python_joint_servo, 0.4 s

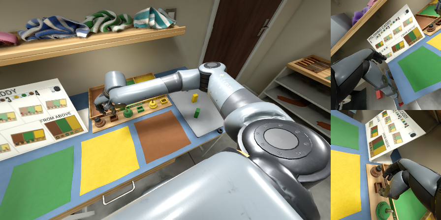R joints 72 41 -76 106 57 -51 37, 560 79 933, 0 1 -100, 63 77 1, 35, tips 17 21 123, 26 72 125, 6 73 125, -13 40 67. L joints -42 61 71 122 91 -86 -4, 321 566 1106, 1 0 -100, -100 1 -1, 96, tips 17 13 122, 29 -106 123, 6 -107 125, -18 -107 121. Torso joints 643. Base. Head -26 52. Camera 118 -33 1391, 56 -27 -78, -44 -90 0
right.servo_j([1.253, 0.721, -1.333, 1.848, 1.003, -0.890, 0.638])
right.gripper.move(0.035)
right.move_thumb(0.017, 0.021, 0.123)
right.move_index(0.026, 0.072, 0.125)
right.move_middle(0.006, 0.073, 0.125)
right.move_ring(-0.013, 0.040, 0.067)
left.servo_j([-0.736, 1.057, 1.240, 2.132, 1.594, -1.504, -0.062])
left.gripper.move(0.096)
left.move_thumb(0.017, 0.013, 0.122)
left.move_index(0.029, -0.106, 0.123)
left.move_middle(0.006, -0.107, 0.125)
left.move_ring(-0.018, -0.107, 0.121)
torso.move(0.643)
base.move(0.000, 0.000, 0.000)
head.move(-0.452, 0.902)

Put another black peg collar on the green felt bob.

right.servo_j([1.184, 0.985, -1.303, 2.047, 1.114, -0.830, 0.469])
right.gripper.move(0.037)
right.move_thumb(0.017, 0.020, 0.123)
right.move_index(0.026, 0.073, 0.125)
right.move_ring(-0.013, 0.040, 0.066)
left.servo_j([-0.736, 1.057, 1.241, 2.132, 1.594, -1.504, -0.063])
head.move(-0.449, 0.901)
